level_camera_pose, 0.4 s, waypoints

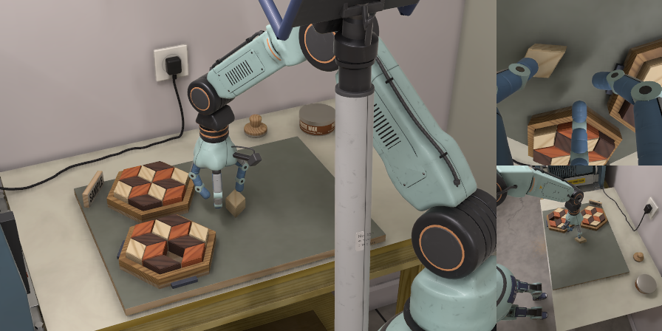R -76 1026 1426, 1 100 1, -82 1 -57, 54, tips 0 -56 147, 21 12 146, -21 13 147. Base. Camera 1111, -1 55 83, 100 1 0
R481756606501600501418501443054t500500500i500500500m500500500 B500500500

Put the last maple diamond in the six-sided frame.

R488758612500600501414501448056 B499500500
